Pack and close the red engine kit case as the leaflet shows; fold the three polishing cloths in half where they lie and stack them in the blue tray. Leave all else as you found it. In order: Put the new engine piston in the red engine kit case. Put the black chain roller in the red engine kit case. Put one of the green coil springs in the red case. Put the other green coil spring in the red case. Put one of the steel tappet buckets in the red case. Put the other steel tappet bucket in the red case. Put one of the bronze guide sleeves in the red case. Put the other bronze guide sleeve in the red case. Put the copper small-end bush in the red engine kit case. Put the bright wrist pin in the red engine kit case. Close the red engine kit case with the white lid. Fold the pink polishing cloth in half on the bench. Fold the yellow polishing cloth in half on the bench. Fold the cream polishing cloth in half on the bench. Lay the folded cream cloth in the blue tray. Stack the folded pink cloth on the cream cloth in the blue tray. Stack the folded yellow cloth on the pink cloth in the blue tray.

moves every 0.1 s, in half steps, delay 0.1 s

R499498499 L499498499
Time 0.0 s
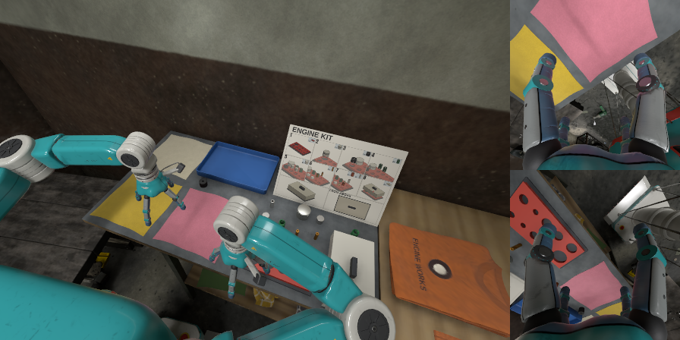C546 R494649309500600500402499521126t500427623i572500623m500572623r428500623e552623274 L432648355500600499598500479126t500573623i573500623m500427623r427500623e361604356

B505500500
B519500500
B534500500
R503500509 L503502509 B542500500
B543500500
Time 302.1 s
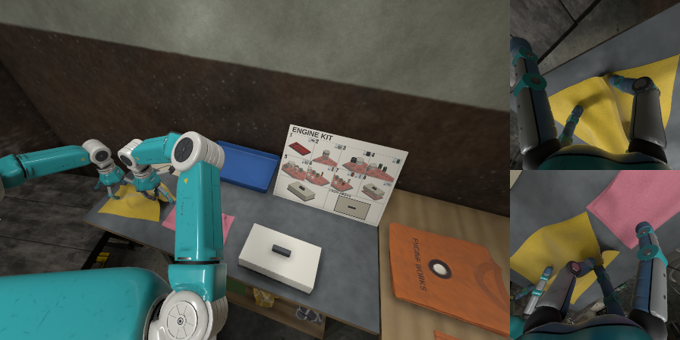C546 R412676381500600500465500406000t500493625i575500622m500507627r425500622e471592348 L368692400500600500501500600058t500536623i595500610m500465623r404500608e331615342

hold
L500500500
L500500500
L500500497
hold
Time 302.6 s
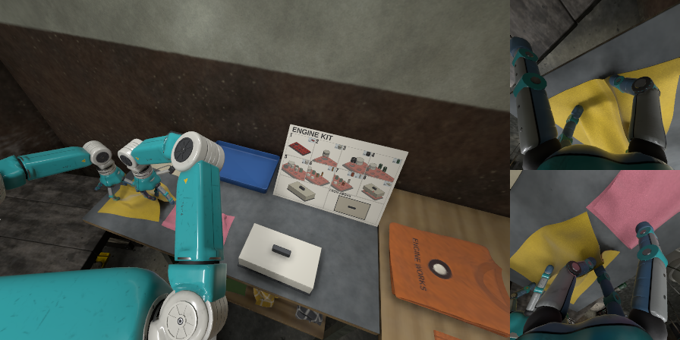C546 R412676381500600500465500406000t500493625i575500622m500507627r425500622e471592348 L368693400500600500501500600058t500536623i595500610m500465623r404500608e331616342

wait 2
L500498500t500496500m500505500
hold
L499498501t500496500
L500498503t500496500m500505500
Lt500496500m500505500
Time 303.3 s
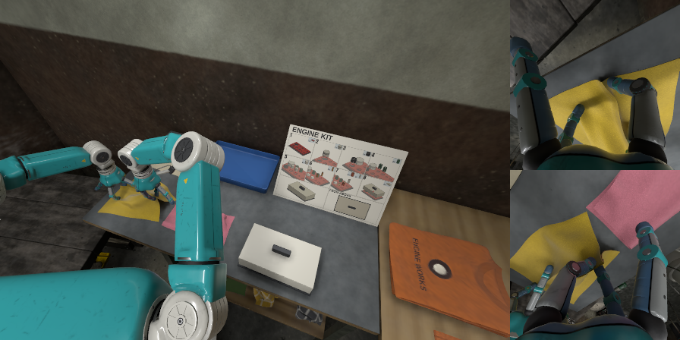C546 R412676381500600500465500406000t500493625i575500622m500507627r425500622e471592348 L368693400500600500501500600049t500530623i595500610m500468623r404500608e332616342

L500498500t500496500m500505500
L500498503t500496501m500506500
Lt500496500m500506499
L499498501t500495500m500506499
L499498501t500494500m500506500
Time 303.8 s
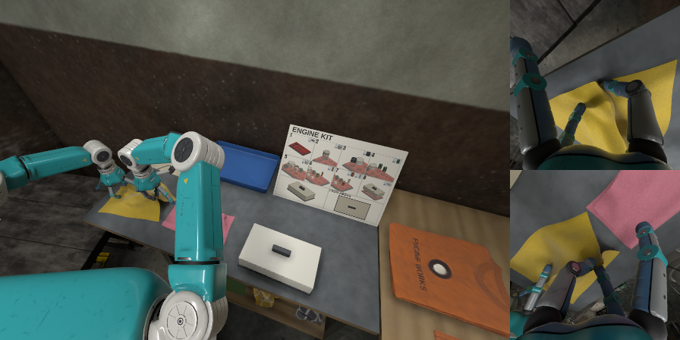C546 R412676381500600500465500406000t500493625i575500622m500507627r425500622e471592348 L367693401500600500501500600039t500525623i595500610m500473623r404500608e332617342

Lm500505500
Lt500495500m500505500
Lt500495500m500506500
Lt500495500m500506500
Lt500495500m500507500
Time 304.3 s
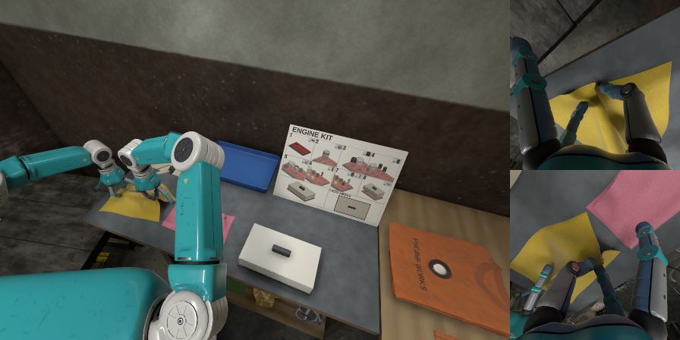C546 R412676381500600500465500406000t500493625i575500622m500506627r425500622e471592348 L367693401500600500501500600027t500517623i595500610m500477624r404500608e332617342

L500500500t500495500m500508499
Lt500495500m500503499
Lt500495500
Lt500494500
Lt500494499
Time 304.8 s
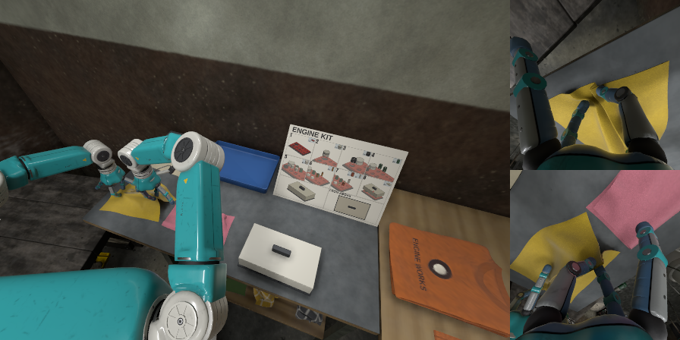C546 R412676381500600500465500406000t500493625i575500622m500506627r425500622e471592349 L367693401500600500501500600019t500511624i595500610m500478624r404500608e333617342

Lt500494499
Lt500493499
hold
Lt500494499
Lt500497498m500505498
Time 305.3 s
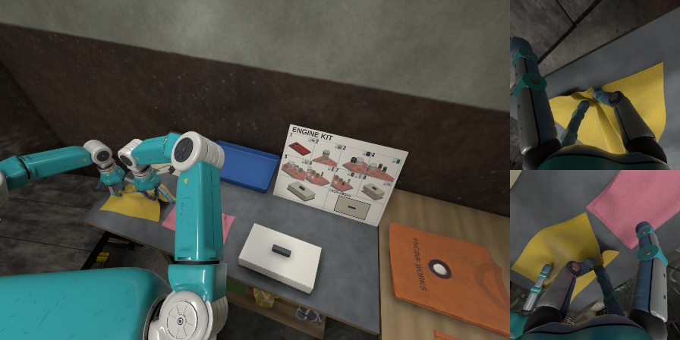C546 R412676381500600500465500406000t500493625i575500622m500506627r425500622e471592349 L368693402500600500501500600012t500504624i595500610m500479624r404500608e333617342

Lt500493495i499500500m500512495r501500501
Lt500489493i497500503m500518492r503500503
Lt500489493i494500505m500517492r505500504
Li494500504r505500504
Li494500504r505500504
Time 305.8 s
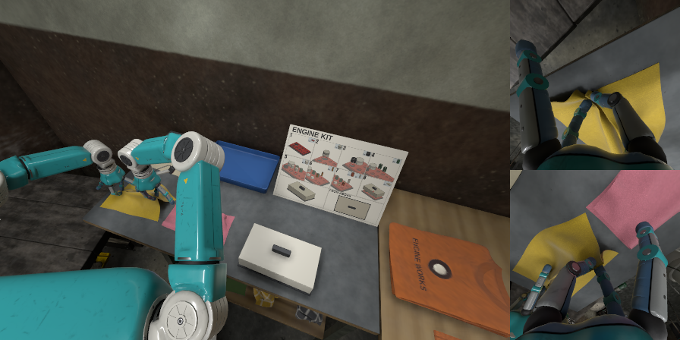C546 R412676381500600500465500406000t500493625i575500622m500507627r425500622e471592348 L367693401500600500501500600002t500501621i590500614m500485622r408500612e333617342

Li496500503r505500504
Li494500504r506500504
Lr506500504
Li497500502r506500504
Li499500501r506500503
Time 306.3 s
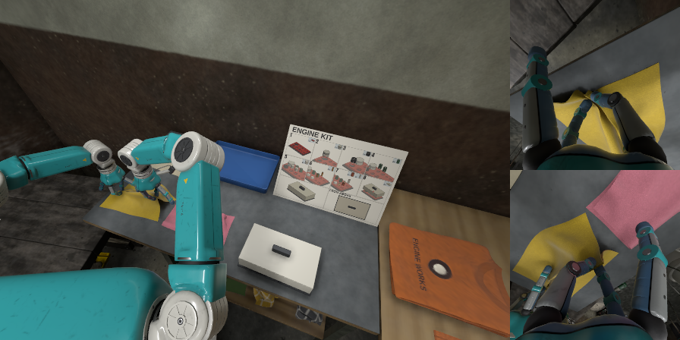C546 R412676381500600500465500406000t500493625i575500622m500507627r425500622e471592348 L367693401500600500501500600002t500501621i582500619m500485622r415500617e332617342

R501496499 L500498497i499500500r506500503
R501494499 L500494497500502500500i500500499r506500503
R500492500 L500490497i501500499r504500502
R501488501 L499486499500504500500i498500501r504500502
R501486501 L499480499500506500500t500492495i495500503m500512494
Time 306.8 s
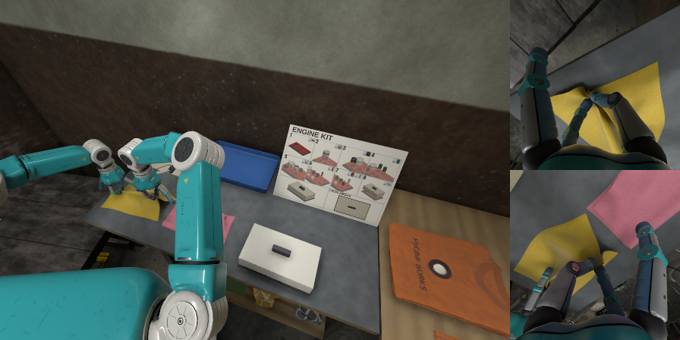C546 R413675381500600500465500406000t500493625i575500622m500507627r425500622e471592348 L367692401500600500503500600001t500500621i582500619m500486621r423500621e332616342

R503484503 L500472500500506500500i495500502
R504480507503500500500 L500466500500508500500i497500501
R504478510504500499500 L499462501500510500500
R506478511509500497500 L499458504504510499500i498500501
R507478513513500496500 L500456508507510499500
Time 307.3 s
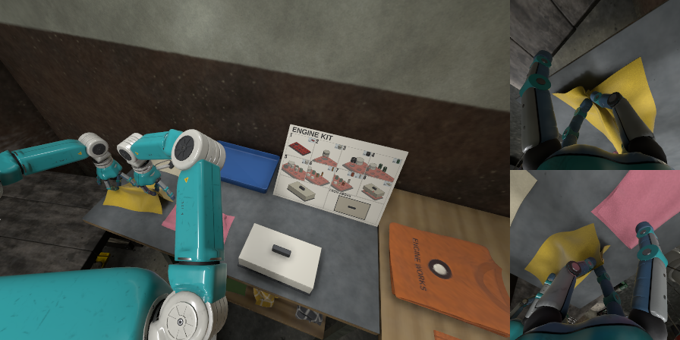C546 R413670384501600504465504406000t500493625i575500622m500506627r425500622e471589347 L367683402500600501511499599001t500500621i577500621m500486621r424500622e331611341

R508478517514500495500 L501458510509512497500
R510480519514500495500 L503458511510512496500
R508482520511500494500 L501460513511512497500
R510484521511500494500 L501460516511510497500
R511488523510500496500 L504462518511510497500
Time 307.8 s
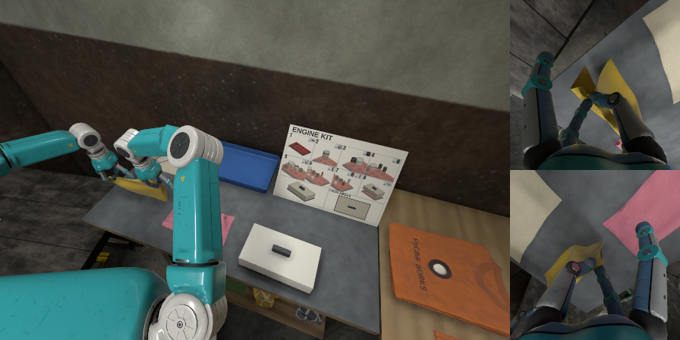C546 R416666390506599515465516408000t500493625i575500622m500506627r425500622e470586346 L368673406504599510521489597001t500500621i575500622m500486621r424500622e329606340

R511488523511500497500 L505466523513508496500
R510488521511500497500 L510472527514506495500
R510488521510500496500 L510474530516504496500
R508490520510500496500 L511478528514502497500
R507492518509500497500 L510482527511502497500
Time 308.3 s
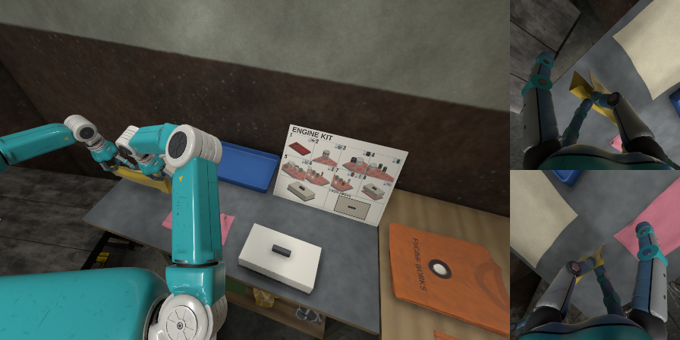C546 R419664396509597525466526410000t500493625i575500622m500506627r425500622e470584345 L370666414508597522525477594001t500500621i575500622m500486621r424500622e330604340

R505494514506500497500 L508484523510502496500
R506494511506500497500 L507488516509502497500
R504494507 L506490511507502499500
R503494503 L504490510
R501496501501500499500
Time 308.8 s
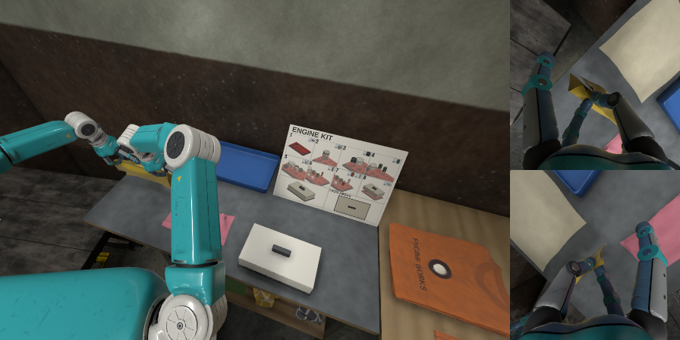C546 R420663400511595528467530411000t500493625i575500622m500506627r425500622e470584345 L372663419510595528526470592001t500500621i575500622m500486621r424500622e332605341

R501498501 L501496501501500499500
hold
hold
hold
hold
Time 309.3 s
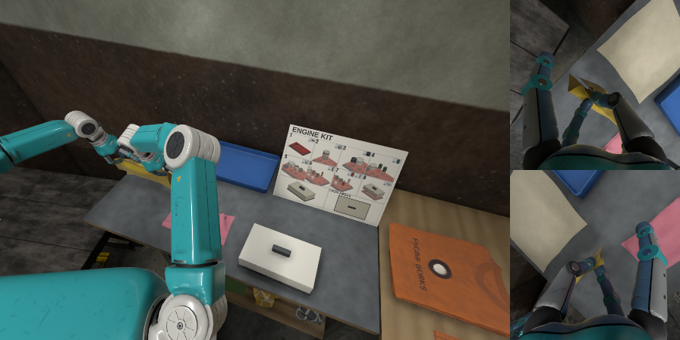C546 R420663400511595529467531411000t500493625i575500622m500506627r425500622e469584345 L372663420511595529526469592001t500500621i575500622m500486621r424500622e332605341

hold
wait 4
R500498497
R500500497 L500500497
R500504494 L499504496
R499508493 L497508494
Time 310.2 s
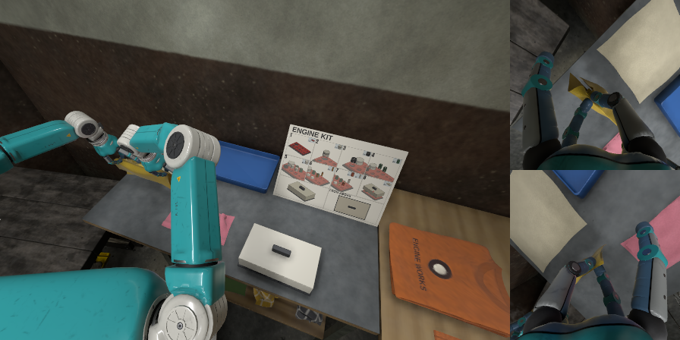C546 R420664400511595529467531411000t500493625i575500622m500506627r425500622e469585345 L372664419511595529526469592001t500500621i575500622m500486621r424500622e332605341

R499514493503500500500 L497514491503500500500
R497520491 L496520490
R496524487503500500500 L495524486501500499500
R495528483503500497500 L493526482503500497500
R492528477504500499500 L492526477504500499500
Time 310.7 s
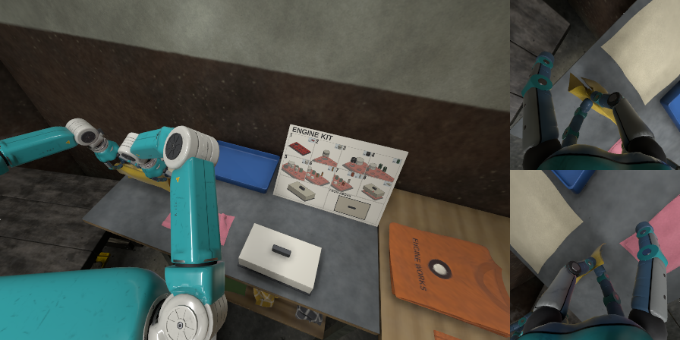C546 R419670397511594531467533411000t500493625i575500622m500506627r425500622e468586346 L371670417512594531525467591001t500500621i575500622m500486621r424500622e327606340

R489526472504500499500 L490526473504500499500
R489524469506500497500 L489526469504500499500
R489526469506500497500 L488526467506500497500e468488490
R489526469506500497500 L488524467506500497500
R488526467506500497500 L490524467506502497500
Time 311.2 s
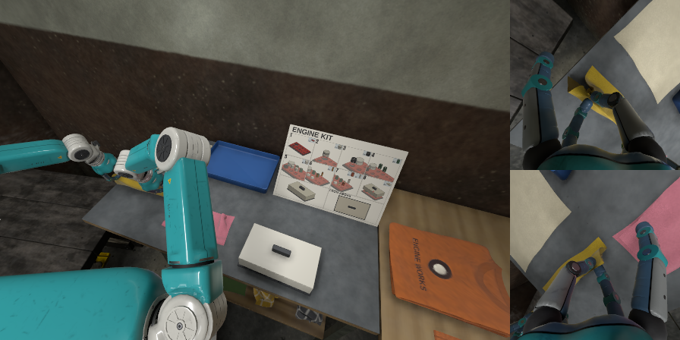C546 R416678390513593535468537413000t500493625i575500622m500506627r425500622e463586345 L368678409513593535525462589001t500501621i575500622m500486621r424500622e318604337

R488524467507500499500e468496490 L489526469504502499500
R488524467507500499500 L486526469506500500500
R488524467506500497500 L488524467507500499500
R489524469507502496500 L490522467509500497500
R489522469509500497500 L489522469507500496500
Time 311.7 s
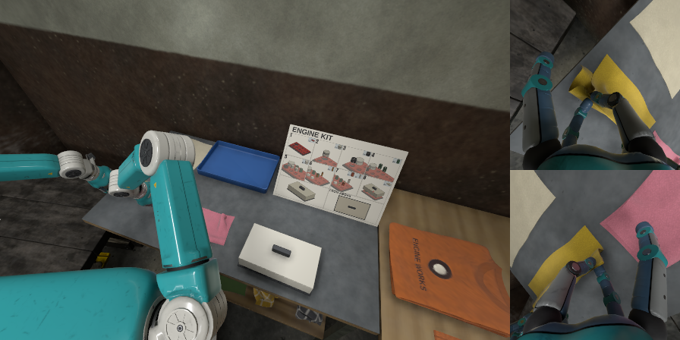C546 R413685381516590541468543416000t500493625i575500622m500506627r425500622e454586342 L365685401515590541524457587001t500501621i575500622m500486621r424500622e311603335

R490518470507500499500 L492518472507500496500
R492514474504500499500 L492512474
R493510479 L493508479
R493504484 L493504484
R494500489 L496502487
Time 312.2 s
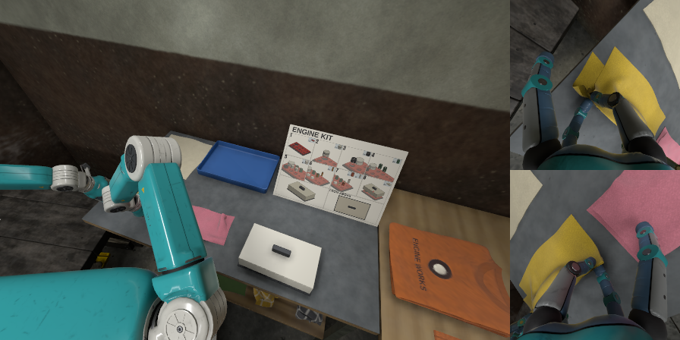C546 R411689375516588544469547417000t500493625i575500622m500506627r425500622e448586340 L363689395517588544523453585001t500501621i575500622m500486621r424500622e307603333

R497500491 L497500491
R499500493
L500498497
hold
hold
R500496497t500516490m500477486 L499496496
